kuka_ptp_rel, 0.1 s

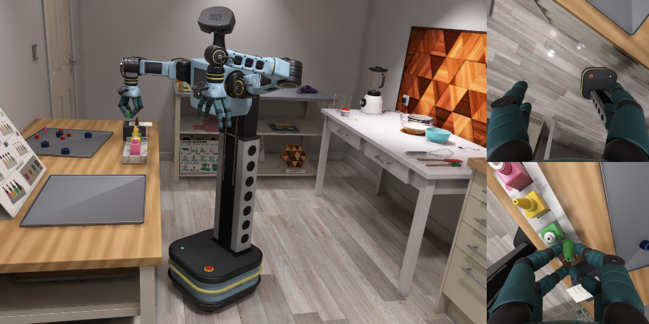R joints 87 56 -78 122 92 -99 126, 398 -183 1012, 1 -1 -100, 51 -86 1, 12, tips 18 -13 131, 19 15 131, -19 7 128, -19 -6 128. L joints 0 108 15 105 112 -100 110, 388 420 1123, 0 0 -100, 0 -100 0, 112, tips 19 66 131, 19 -66 131, -19 -66 131, -19 66 131. Torso joints 702. Base. Camera 1268 1558 1482, -64 -70 -33, -75 65 7

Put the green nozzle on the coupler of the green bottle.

R: PTP_REL {A1 -1.07, A2 -0.20, A3 -0.42, A4 0.60, A5 -0.79, A6 1.10, A7 0.05}
R: GRIP(0.0)
